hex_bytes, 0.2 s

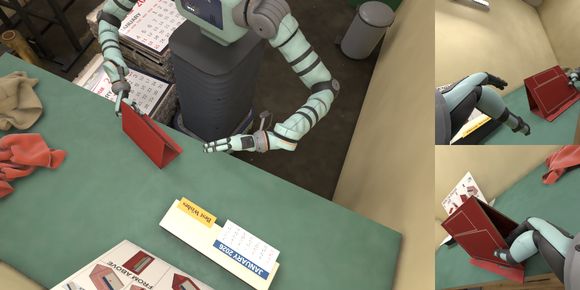R -256 861 514, 81 20 -55, -59 28 -76, 0, tips 17 21 104, 16 30 100, 4 30 101. L 18 773 374, -75 65 15, 63 63 46, 81, tips 13 10 103, 17 -89 104, 3 -89 105. Base. Camera 904, 2 90 44, 100 -2 0

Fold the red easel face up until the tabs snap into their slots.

7FB7ED8088297F37F4FFF800800800800800800800800800800800800800800800000800800800800800800800800800800800800
